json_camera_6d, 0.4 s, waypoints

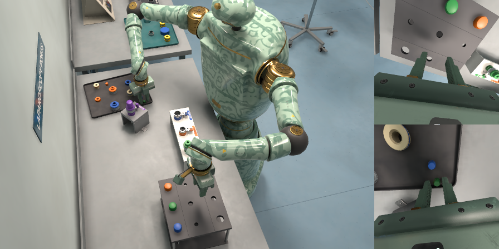R -214 -123 1714, 0 65 76, 86 -39 33, 24. L 42 213 1160, 1 65 76, -39 -70 60, 40. Base. Camera 1254, 0 -65 -76
{"right": {"position": [-0.214, -0.123, 1.714], "rotation": [-0.513, -0.654, 0.556, 0.858, -0.394, 0.328], "gripper": 0.024}, "left": {"position": [0.042, 0.213, 1.160], "rotation": [-0.920, 0.303, -0.250, -0.393, -0.699, 0.597], "gripper": 0.040}, "base": [0.000, 0.000, 0.000]}

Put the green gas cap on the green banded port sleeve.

{"right": {"position": [-0.215, -0.123, 1.713], "rotation": [-0.512, -0.655, 0.556, 0.859, -0.392, 0.329], "gripper": 0.000}, "left": {"position": [0.042, 0.213, 1.160], "rotation": [-0.920, 0.303, -0.250, -0.393, -0.699, 0.597], "gripper": 0.040}, "base": [0.000, 0.000, 0.000]}
